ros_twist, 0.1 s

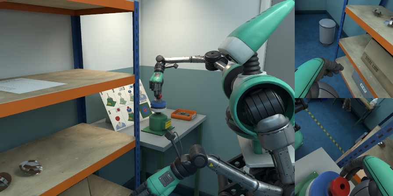R 506 -439 231, 1 -1 -100, 6 100 -1, 51, tips 15 13 124, 23 80 125, 6 80 125, -10 40 66, -22 40 59. L 416 304 76, 53 -47 -71, -53 -83 16, 96, tips 15 12 123, 21 -106 124, 4 -106 125, -13 -107 122, -28 -104 102. Base. Camera 247 1007 569, 22 -95 -24, -97 -22 0

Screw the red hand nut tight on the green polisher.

right_twist: {linear: {x: -0.001, y: 0.004, z: -0.001}, angular: {x: 0.03, y: 0.02, z: 0.84}}
right_gripper: {position: 0.042}
right_thumb: {thumb_x: 0.001, thumb_y: 0.045, thumb_z: 0.000}
right_index: {index_x: 0.000, index_y: -0.044, index_z: 0.000}
right_middle: {middle_x: 0.000, middle_y: -0.044, middle_z: 0.000}
right_ring: {ring_x: 0.000, ring_y: 0.000, ring_z: 0.000}
right_little: {little_x: 0.000, little_y: 0.000, little_z: 0.000}
left_twist: {linear: {x: 0.000, y: 0.000, z: 0.000}, angular: {x: 0.00, y: 0.00, z: 0.00}}
left_gripper: {position: 0.096}
left_thumb: {thumb_x: 0.000, thumb_y: 0.000, thumb_z: 0.000}
left_index: {index_x: 0.000, index_y: 0.000, index_z: 0.000}
left_middle: {middle_x: 0.000, middle_y: 0.000, middle_z: 0.000}
left_ring: {ring_x: 0.000, ring_y: 0.000, ring_z: 0.000}
left_little: {little_x: 0.000, little_y: 0.000, little_z: 0.000}
cmd_vel: {linear: {x: 0.000, y: 0.000}, angular: {z: 0.00}}
